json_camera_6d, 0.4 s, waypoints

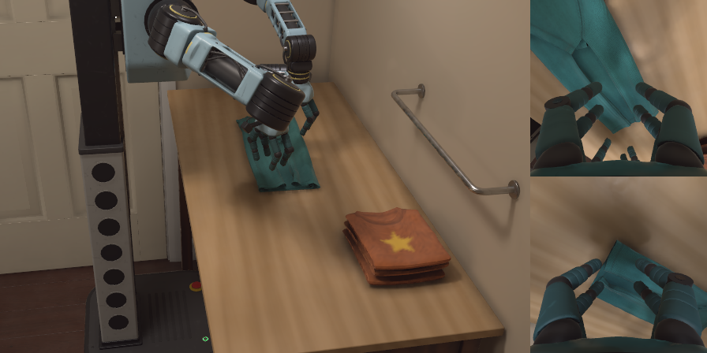R 12 -46 1751, -3 86 52, -65 -41 64, 43, tips 18 -30 131, 19 30 131, -19 30 131, -19 -30 131. L 81 -138 1866, -4 85 52, 92 23 -32, 43, tips 19 30 131, 19 -29 131, -19 -30 131, -19 30 131. Base. Camera 1732, 3 -86 -52
{"right": {"position": [0.012, -0.046, 1.751], "rotation": [-0.760, 0.316, -0.568, -0.649, -0.410, 0.641], "gripper": 0.043, "thumb": [0.018, -0.030, 0.131], "index": [0.019, 0.030, 0.131], "middle": [-0.019, 0.030, 0.131], "ring": [-0.019, -0.030, 0.131]}, "left": {"position": [0.081, -0.138, 1.866], "rotation": [0.394, -0.464, 0.794, 0.918, 0.234, -0.319], "gripper": 0.043, "thumb": [0.019, 0.030, 0.131], "index": [0.019, -0.029, 0.131], "middle": [-0.019, -0.030, 0.131], "ring": [-0.019, 0.030, 0.131]}, "base": [0.000, 0.000, 0.000]}

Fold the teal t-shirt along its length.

{"right": {"position": [0.007, -0.037, 1.760], "rotation": [-0.901, 0.197, -0.386, -0.432, -0.479, 0.764], "gripper": 0.044, "thumb": [0.018, -0.030, 0.131], "index": [0.019, 0.031, 0.131], "middle": [-0.019, 0.030, 0.131], "ring": [-0.019, -0.030, 0.131]}, "left": {"position": [0.103, -0.098, 1.823], "rotation": [0.784, -0.301, 0.543, 0.620, 0.421, -0.662], "gripper": 0.044, "thumb": [0.019, 0.030, 0.131], "index": [0.019, -0.030, 0.131], "middle": [-0.019, -0.030, 0.131], "ring": [-0.019, 0.030, 0.131]}, "base": [0.000, 0.000, 0.000]}
